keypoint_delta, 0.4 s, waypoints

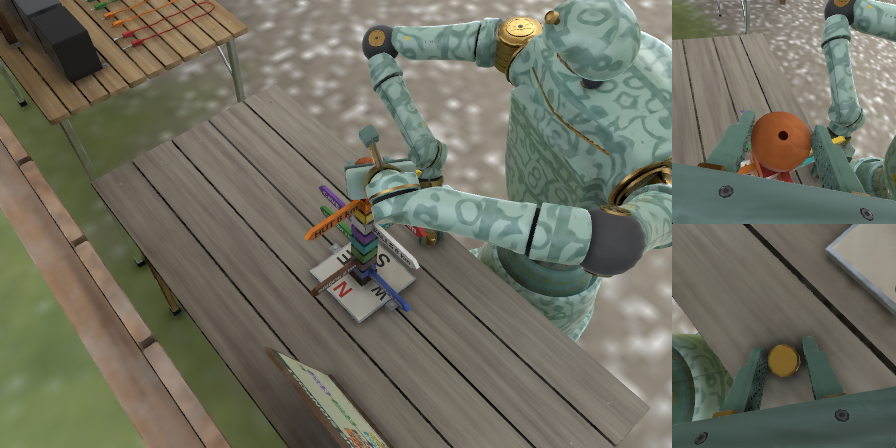R 224 1141 781, 9 83 -55, -99 0 -17, 36. L 54 767 683, -14 56 82, 99 0 17, 55. Base. Camera 1871, -1 81 58, 100 1 0

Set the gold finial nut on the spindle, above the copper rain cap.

R500499500466501493536501505 L500508500489500499509500502 B500500500
